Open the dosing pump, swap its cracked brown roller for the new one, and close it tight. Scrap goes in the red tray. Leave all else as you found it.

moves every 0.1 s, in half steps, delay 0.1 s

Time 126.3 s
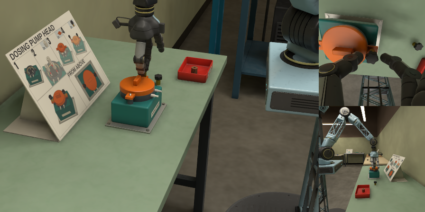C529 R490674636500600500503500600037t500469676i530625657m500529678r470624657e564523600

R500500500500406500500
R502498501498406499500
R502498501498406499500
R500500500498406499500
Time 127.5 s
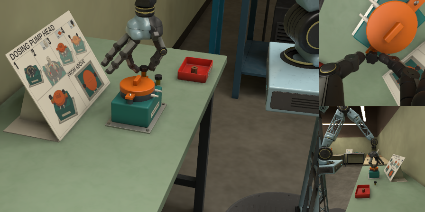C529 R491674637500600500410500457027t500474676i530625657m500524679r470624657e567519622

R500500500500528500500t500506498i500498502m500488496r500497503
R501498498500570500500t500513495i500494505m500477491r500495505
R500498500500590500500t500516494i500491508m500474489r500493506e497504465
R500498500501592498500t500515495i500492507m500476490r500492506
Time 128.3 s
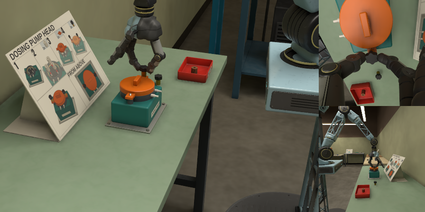C529 R490674637500600500422500563023t500476675i530609670m500521678r470610668e565521611

R500498500502594501500m500481493r500492505
R501498498502594501500t500511496i500497502m500482493r500492505
R500498500500594500500i500495503r500492504
R500498500500596500500i500496502e495512456
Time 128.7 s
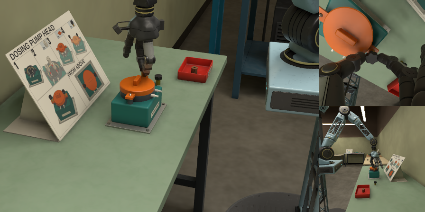C529 R490674637500600500484500599023t500476675i530606671m500522678r470601674e564522604

R500498500500596500500m500483494
R500498500500594500500i500498501r500496501
R500498500500594500500t500510497i500496502
R500498500502596501500
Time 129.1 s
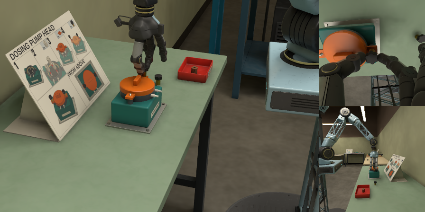C529 R491674637500600499554501584023t500476675i530602673m500522678r470595676e563526594

R500498500502598501500e492526439
R498498499500598500500i500497501m500484494
R498498499500596500500i500497501
R500498500500596500500t500509497i500497501m500485494
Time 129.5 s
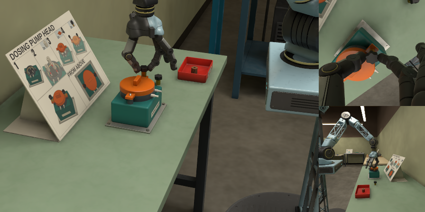C529 R490674636500600500597500525023t500476675i530598675m500522678r470594676e561532581

R500498500500596500500t500508497i500497501
R500498500500594500500t500507497m500486495
R500496500500568500500t500504499i500499500m500493498
R500498500500530500500t500501500i500502499m500499500
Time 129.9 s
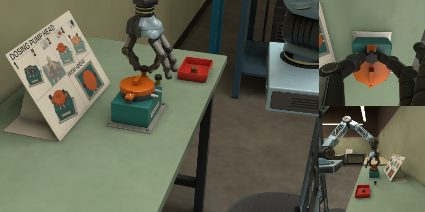C529 R491674636500600500592500460024t500475675i530595676m500522678r470594676e559539570

Rt500499500m500501500
R500498500
Rt500499500m500500499
Rt500498500i500504498m500502500r500504498
Rt500495500i500507497m500505500r500507497
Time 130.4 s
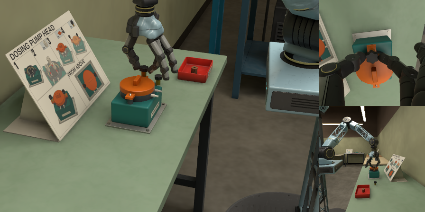C529 R490673636500600500591500458028t500474676i530597675m500525678r470595676e559539570

Ri500514492m500505500r500515492
Ri500516490m500503500r500521488
Ri500516489r500519488
R500500500501472498500i500513491r500514490
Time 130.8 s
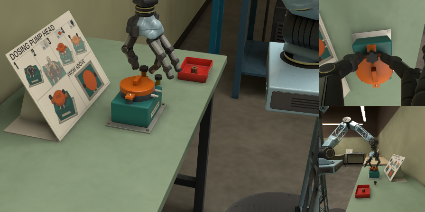C529 R490673636500600500591500458037t500469676i530614665m500529679r470616664e559539570

R500500500501432498500i500509493r500508493e506476533
R499500502500408500500i500505495
R499500502499402502500i500502498r500503497
R500500500500402500500
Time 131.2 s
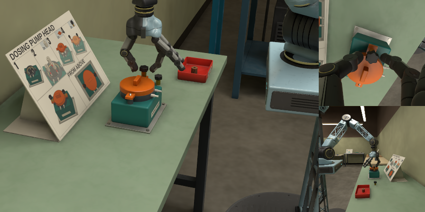C529 R490674636500600500598500519037t500469676i530620661m500529679r470623658e560532580

R500498500500402500500i500503497
R500498500498402499500i500505496
R502500501498404499500e509478549
R500500500500404500500
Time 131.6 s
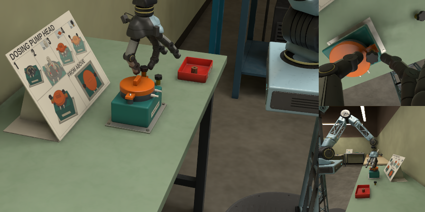C529 R490674637500600500558500581037t500469676i530622660m500529679r470624657e563526593

R501500498500406500500
R501498503498406499500
R501500503498406499500
R500500500499406502500
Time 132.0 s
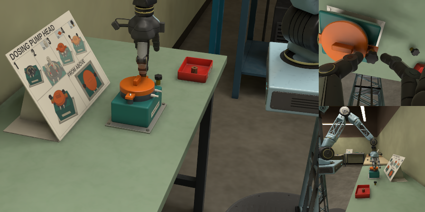C529 R491674637501600500489500599037t500469676i530623658m500529679r470624657e564523603

R501500498499406502500
R502498501498406499500e503492530
R500498500498406499500
R500500500500408500500
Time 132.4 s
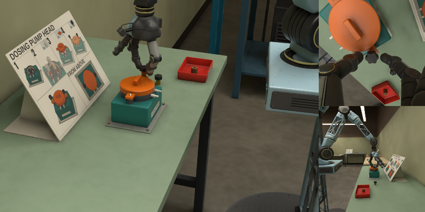C529 R490673636500600500425500567037t500469676i530623658m500529679r470624657e565521610

R501500503500410500500
R500500500498410499500
R500500500498410499500
R500500500500410500500t500502500i500501499m500497500
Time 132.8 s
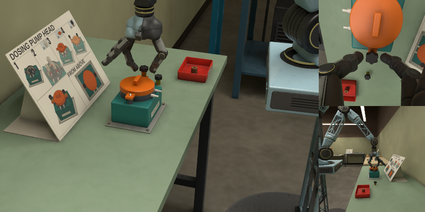C529 R490674636500600500400500503037t500469676i530623658m500529679r470624657e566519618

R500500500500410500500t500505500m500494500
R500500500500410500500
R499500502498434499500t500505500i500502498m500494499
R500500500498472499500t500501500m500497499
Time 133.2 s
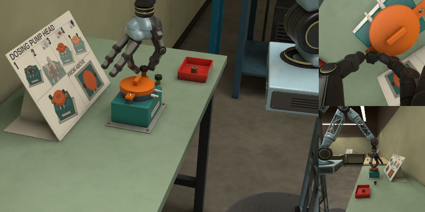C529 R490674637500600500417500444027t500473676i530622659m500524679r470624657e566519623

R500500500500518500500t500508497i500500499m500486495r500497503
R502498501500562500500t500514495i500497503m500477491r500495505e502502475
R500498500500586500500t500516494i500493505m500474489r500493506
R500498500502592501500i500493506r500492506
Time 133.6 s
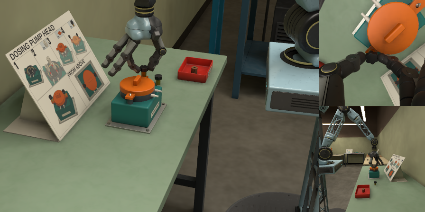C529 R490674636500600500403500477023t500475675i530618663m500521678r470620661e566520619

R502498501502592501500i500492506m500477491r500492506
R503498499500592500500t500513496i500492505m500479492r500492506
R500498500500592500500i500493505r500492505
R500498500500592500500t500512496i500495503m500480492r500492505
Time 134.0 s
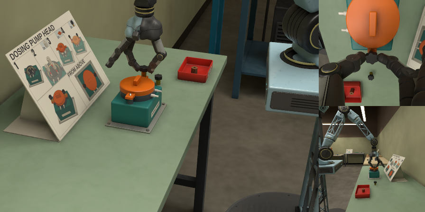C529 R490674637500600500411500546023t500476675i530608670m500521678r470610668e566520614

R500498500500592500500t500511496i500495503m500481493r500492505
R500498500500594500500i500498501m500482493r500492505e496508459
R501498498503594499500i500497501m500483494r500492505
R501498498503594499500t500510497i500497501r500494503
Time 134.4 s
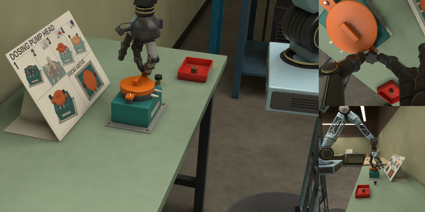C529 R490674637500600500463500593023t500476675i530604672m500522678r470601674e565522605

R500498500500596500500i500497502
R500498500500596500500i500495502m500483494
R500498500500594500500m500484494r500498500
R500498500502594501500t500509497i500498501r500498501
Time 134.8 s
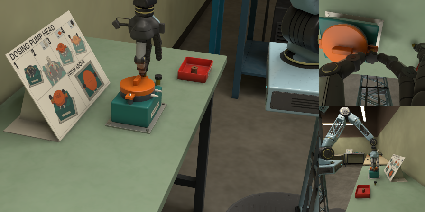C529 R491674637500600500535500594023t500475675i530598675m500522678r470597676e563525597

R498498499502594501500t500508497i500497501m500485495r500498501
R498498499500596500500m500486495e491524443
R500498500500598500500
R500498500502600501500
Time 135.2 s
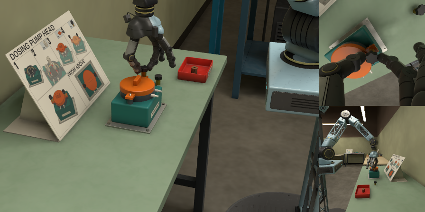C529 R491674636500600500589500545023t500475675i530595676m500522678r470595676e562530585

R498498499500600500500t500507498m500486495
R498498499500598500500
R500498500500594500500
R500498500500572500500t500504499m500493498
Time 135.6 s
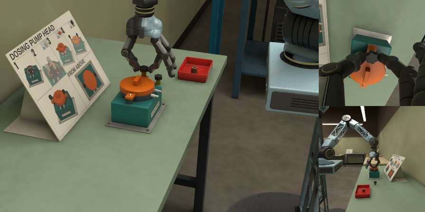C529 R491674636500600500596500472024t500475676i530595676m500522678r470595676e559537572

R499498502500534500500t500500499m500499500
Rt500499500m500501500
R500498500
Rt500499500m500500499
Rt500498500m500500499
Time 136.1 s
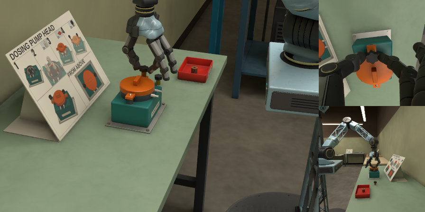C529 R490674636500600500591500458028t500474676i530595676m500525679r470595676e558539570

Rt500495500i500502499m500505499r500502499
Ri500515492m500506499r500516492
Ri500517491m500504500r500522487
Ri500516490r500520486
R500500500500474500500i500515489r500511491
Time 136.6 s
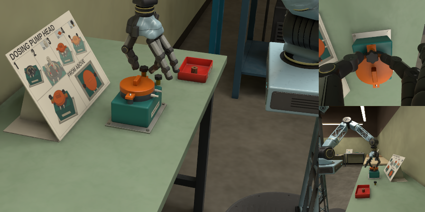C529 R490674636500600500591500458037t500470676i530609669m500529678r470612667e558539570

R500500500500436500500i500513490m500499500r500509493
R501500503500412500500i500509493r500507494
R501500503500402500500i500505496r500505496e511466552
R500500500500402500500i500503498r500505496
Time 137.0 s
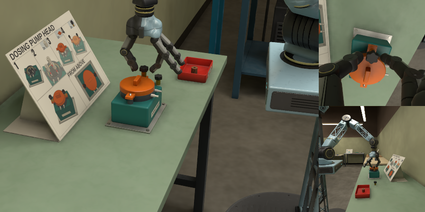C529 R491674637500600500600500508037t500469676i530622659m500529678r470618663e560532580

R500500500500402500500r500508493
R500500500500402500500r500505496
R500498500500402500500r500503497
R500498500498404499500
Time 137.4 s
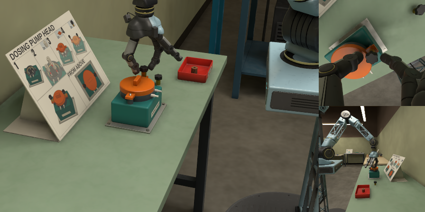C529 R490674636500600500567500574037t500469676i530625657m500529678r470624658e563526592

R500500500498406499500
R500500500500406500500r500501499
R501498498500406500500
R502498501498406499500e507490538
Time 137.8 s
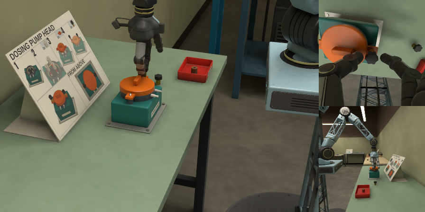C529 R490674636500600501500499600037t500469676i530625657m500529678r470624657e564523603

R499500502498406499500
R500500500498406499500
R500500500499406502500
R501500503499408502500
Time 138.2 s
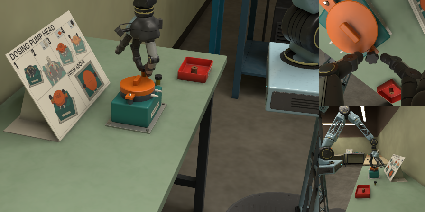C529 R490674636500600500433500574037t500469676i530625657m500529678r470624657e565521611

R502500501498410499500
R500500500498410499500
R500500500500410500500
R502500501500410500500t500501500m500499500e502496520
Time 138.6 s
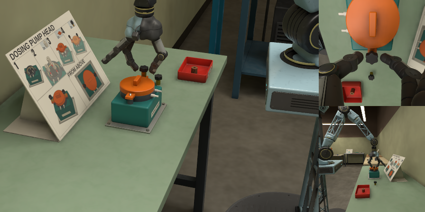C529 R490674636500600500401500513037t500469676i530625657m500529678r470624657e566520618

R500500500500410500500t500505500m500495500
R500500500498410499500
R499498502498430499500t500505500m500495500
R499498502500468500500t500505500m500496500
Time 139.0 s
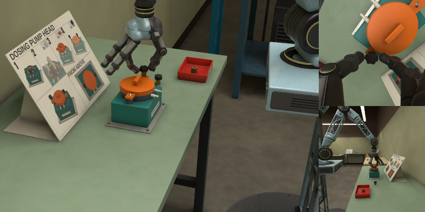C529 R490674636500600500415500448029t500473676i530625657m500525678r470624657e566519623

R500500500500514500500t500507498i500499501m500489497r500498502
R501500498500558500500t500514495i500495504m500477491r500493506
R501500498500586500500t500519492i500491507m500470486
R501500498500592500500t500516494i500492507m500475489r500492506
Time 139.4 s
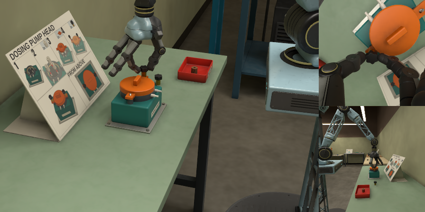C529 R490674637500600500406500467023t500476675i530621660m500521678r470621660e566519620

R500498500500592500500t500515495i500492506m500478491r500492506
R500498500502592501500t500514495i500492506m500479492r500492506e497504463
R501498498502592501500i500492505m500480492r500492505
R501498498500592500500t500513496i500492505m500480493r500492505
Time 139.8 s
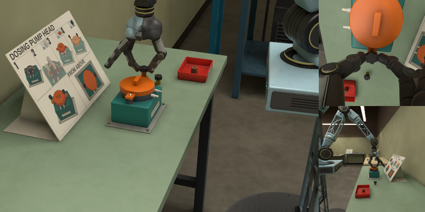C529 R490674637500600500407500536022t500476675i530611668m500521677r470612667e566520613

R500498500500592500500i500492505m500481493r500492505
R500498500500594500500t500512496i500492505r500492505
R500498500500594500500m500482493r500492504
R500498500500594500500t500511497m500483494r500495502
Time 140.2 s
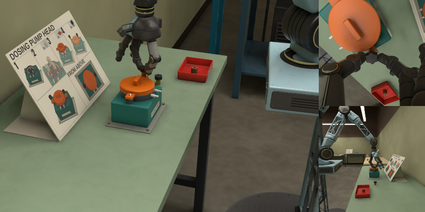C529 R491674637500600500454500589023t500476675i530602673m500522678r470602673e565522607

R500498500501596498500t500510496m500484494r500497501e495514452
R500498500501596498500t500510497r500496501
R498498499502594501500t500509497m500485495
R500498500502594501500m500485495
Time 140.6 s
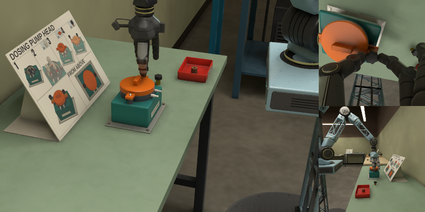C529 R491674636500600500525500597023t500476676i530600675m500522678r470596676e563525597

R500498500500594500500m500486495
R498498499500596500500
R500498500502598501500t500508497m500486495
R500498500502600501500e487532435
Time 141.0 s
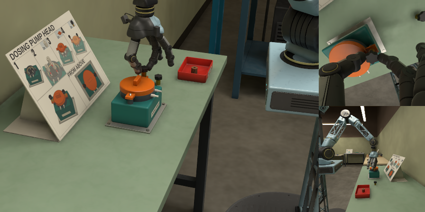C529 R491674636500600500583500555023t500476676i530600675m500522678r470594676e562529586

R500498500500600500500m500487495
R499498502500598500500
R499498502500596500500
R500498500500576500500t500505499m500492498
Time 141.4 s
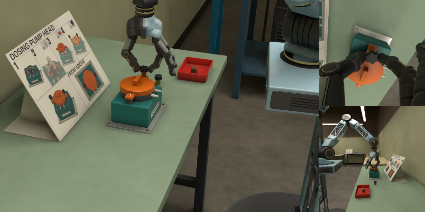C529 R491674636500600500598500482023t500476676i530600675m500522678r470594676e559537573

R500498500500536500500t500501500m500499500
R499498502500508500500t500499500m500501500
hold
Rt500499499m500500499
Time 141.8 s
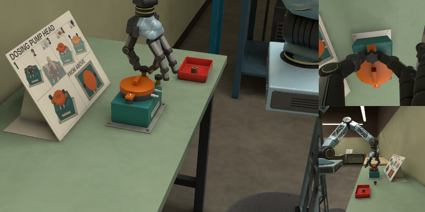C529 R490674637500600500591500458027t500475676i530600675m500525679r470594676e558539570

Rt500498500m500500499
Rt500495500i500503498m500504500r500504498
Ri500513492m500505500r500514493
Rt500496500i500515491m500504500r500522488
Ri500515490m500501500r500520488
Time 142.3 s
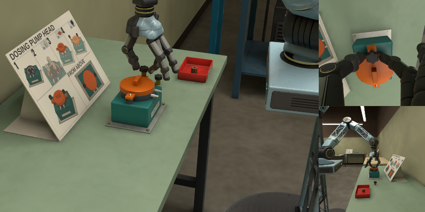C529 R490674636500600500591500458035t500471676i530607670m500528678r470603672e558539570

R500500500500474500500i500511491r500514490
R500500500500436500500i500508493r500510492
R501500503500412500500
R502500501500404500500i500503497
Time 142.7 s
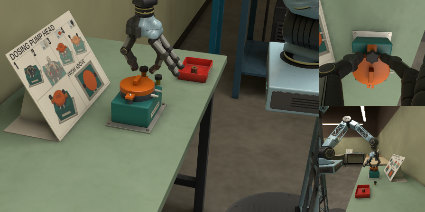C529 R490674637500600500599500489036t500469676i530617663m500529678r470622659e560534577

R501500498500402500500r500502498e512470552
R500498500500402500500
R500498500500402500500i500505496
R500500500500402500500i500506495
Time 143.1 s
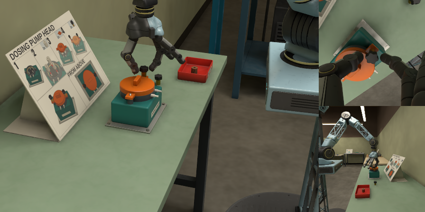C529 R490674636500600500580500560036t500469676i530615665m500529678r470624657e562528589

R500500500500402500500
R500500500498402499500i500505496
R502498501498404499500i500505496
R502498501500406500500i500505496
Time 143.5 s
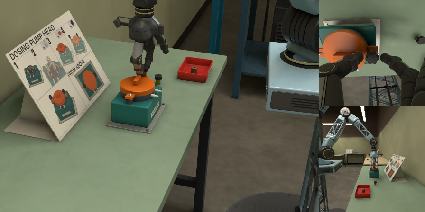C529 R490674636500600500517500599036t500469676i530619662m500529678r470624657e564523601

R500500500500406500500i500504496e506490533
R500500500498406499500
R500500500498406499500i500503497
R502498501500408500500i500505496
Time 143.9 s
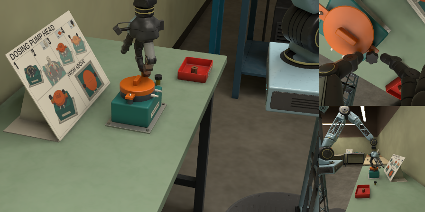C529 R490674636500600500447500585036t500469676i530621660m500529678r470625657e565521609

R502500501500408500500
R500500500498408499500i500503497
R499500502498410499500
R499500502498410499500
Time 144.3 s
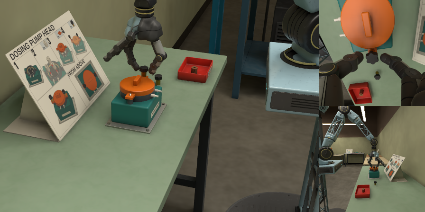C529 R490674636500600500404500529036t500469676i530625657m500529678r470625657e566520616

R500500500500410500500t500501500m500498500e501498521
R500500500500410500500t500505500m500495500
R501500498498412499500m500495500
R499500502498436499500m500495500
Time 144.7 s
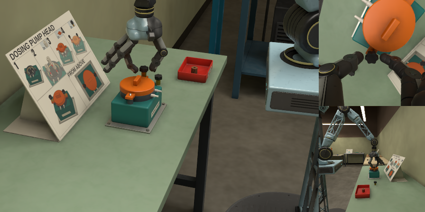C529 R490674636500600500408500461031t500471676i530625657m500526678r470625657e566519622

R499500502500472500500t500504500m500496500
R501498498500518500500t500506498i500497502m500489496r500498502
R503500499500562500500t500514495i500493506m500478491r500495505
R500500500500586500500t500518493i500493506m500472487r500493506
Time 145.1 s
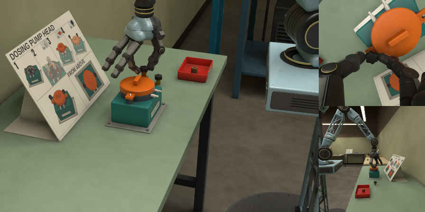C529 R490674636500600500411500454025t500475676i530623658m500522678r470624657e566519622

R500498500500592500500t500515494i500492506m500476490r500492506
R500498500500592500500i500492506r500492506e498502466
R500498500502592501500t500515495i500492506m500477491r500492506
R501498498502590501500t500514495i500492505r500492505
